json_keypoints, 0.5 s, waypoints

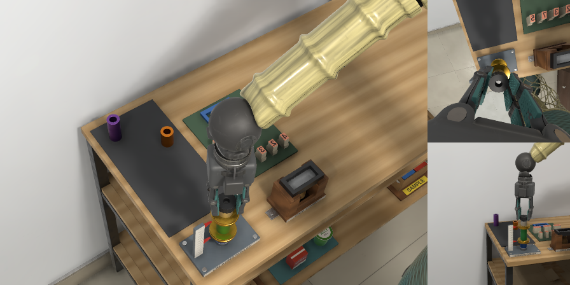R 530 200 176, -1 1 -100, -52 -85 0, 34. Camera 102 615 1197, 44 -38 -82, -61 -79 4
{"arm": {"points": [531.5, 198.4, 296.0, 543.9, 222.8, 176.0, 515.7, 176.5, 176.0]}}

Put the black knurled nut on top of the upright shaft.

{"arm": {"points": [533.1, 198.8, 292.7, 541.5, 201.3, 172.6, 522.7, 194.6, 172.8]}}
